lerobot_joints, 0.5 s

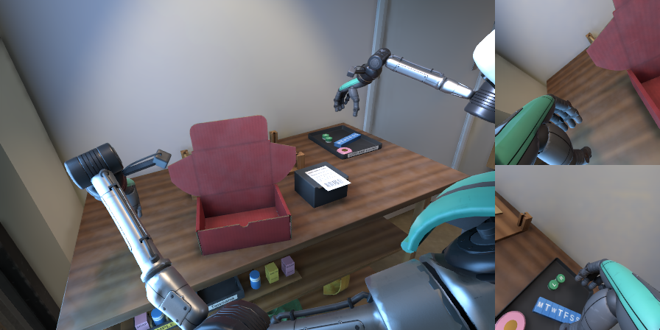R joints 87 56 -54 73 61 -75 21, 669 -418 152, 1 0 -100, 99 -17 1, 71, tips 15 4 124, 21 90 125, 4 90 125, -12 90 122, -27 92 108. L joints 65 47 -14 75 57 -86 -15, 636 423 132, 1 0 -100, -97 25 -1, 40, tips 15 -20 124, 21 -74 125, 4 -74 125, -12 -75 122, -27 -77 109. Torso joints 179. Base. Camera 85 496 507, 72 -51 -48, -62 -78 -10
{"right_j1.pos": 87.3, "right_j2.pos": 56.3, "right_j3.pos": -53.9, "right_j4.pos": 73.3, "right_j5.pos": 61.4, "right_j6.pos": -74.8, "right_j7.pos": 21.0, "right_grip.pos": 73, "right_thumb_x.pos": 14.7, "right_thumb_y.pos": 4.1, "right_thumb_z.pos": 124.4, "right_index_x.pos": 21.0, "right_index_y.pos": 89.6, "right_index_z.pos": 125.3, "right_middle_x.pos": 3.8, "right_middle_y.pos": 89.6, "right_middle_z.pos": 125.3, "right_ring_x.pos": -12.4, "right_ring_y.pos": 90.3, "right_ring_z.pos": 121.7, "right_little_x.pos": -27.2, "right_little_y.pos": 91.9, "right_little_z.pos": 108.2, "left_j1.pos": 64.5, "left_j2.pos": 46.9, "left_j3.pos": -13.5, "left_j4.pos": 74.6, "left_j5.pos": 57.3, "left_j6.pos": -86.2, "left_j7.pos": -14.6, "left_grip.pos": 41, "left_thumb_x.pos": 14.8, "left_thumb_y.pos": -19.6, "left_thumb_z.pos": 124.4, "left_index_x.pos": 21.0, "left_index_y.pos": -74.4, "left_index_z.pos": 125.4, "left_middle_x.pos": 4.2, "left_middle_y.pos": -74.3, "left_middle_z.pos": 125.2, "left_ring_x.pos": -12.4, "left_ring_y.pos": -75.1, "left_ring_z.pos": 121.7, "left_little_x.pos": -27.3, "left_little_y.pos": -77.3, "left_little_z.pos": 109.0, "t1.pos": 179.3, "forward.pos": 0.0, "left.pos": 0.0, "turn_left.pos": 0.0}

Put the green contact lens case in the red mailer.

{"right_j1.pos": 87.2, "right_j2.pos": 56.7, "right_j3.pos": -53.7, "right_j4.pos": 73.9, "right_j5.pos": 61.5, "right_j6.pos": -74.9, "right_j7.pos": 21.2, "right_grip.pos": 74, "right_thumb_x.pos": 14.7, "right_thumb_y.pos": 3.8, "right_thumb_z.pos": 124.1, "right_index_x.pos": 21.0, "right_index_y.pos": 89.6, "right_index_z.pos": 125.3, "right_middle_x.pos": 4.1, "right_middle_y.pos": 90.0, "right_middle_z.pos": 125.3, "right_ring_x.pos": -12.4, "right_ring_y.pos": 90.1, "right_ring_z.pos": 121.7, "right_little_x.pos": -27.1, "right_little_y.pos": 92.4, "right_little_z.pos": 107.8, "left_j1.pos": 64.2, "left_j2.pos": 47.1, "left_j3.pos": -13.3, "left_j4.pos": 75.1, "left_j5.pos": 57.5, "left_j6.pos": -86.2, "left_j7.pos": -14.5, "left_grip.pos": 41, "left_thumb_x.pos": 15.5, "left_thumb_y.pos": -19.2, "left_thumb_z.pos": 124.1, "left_index_x.pos": 20.9, "left_index_y.pos": -73.9, "left_index_z.pos": 125.9, "left_middle_x.pos": 4.1, "left_middle_y.pos": -74.3, "left_middle_z.pos": 125.2, "left_ring_x.pos": -12.5, "left_ring_y.pos": -75.0, "left_ring_z.pos": 121.7, "left_little_x.pos": -27.0, "left_little_y.pos": -78.0, "left_little_z.pos": 109.4, "t1.pos": 179.4, "forward.pos": 26.4, "left.pos": 1.4, "turn_left.pos": 1.2}
